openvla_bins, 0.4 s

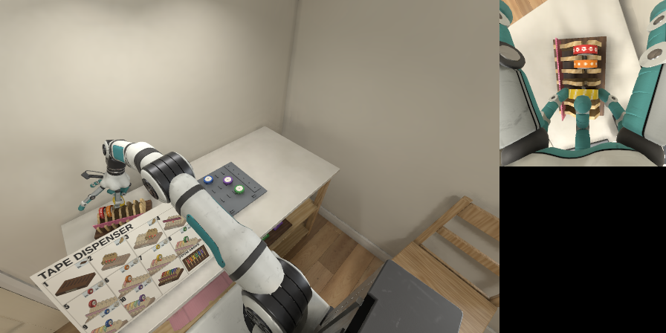R -575 143 864, -33 82 46, 55 -23 80, 99, tips 0 -119 127, 112 -37 129, 19 28 148, 12 -17 93, -30 -9 148. Base. Camera 1599, 0 -74 -68

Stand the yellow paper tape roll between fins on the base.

111 135 127 122 122 137 136 128 128 128 128 128 128 128 128 128 128 128 128 128 128 128 128 128 128
